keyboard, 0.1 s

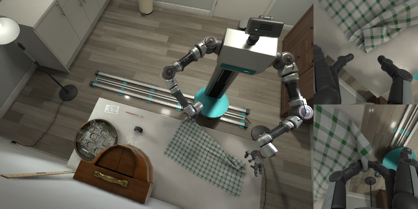R 268 1454 503, -1 100 -4, -3 4 100, 0, tips 0 -13 143, 23 85 143, 0 4 141, -23 87 141. L 656 1386 131, -15 97 -20, -37 14 92, 56, tips 0 37 145, 23 -99 132, 0 -36 147, -23 -97 134. Base. Camera 2272, -3 92 40, 100 3 0

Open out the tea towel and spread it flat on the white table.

L> a3 f2 w1 e3 l1
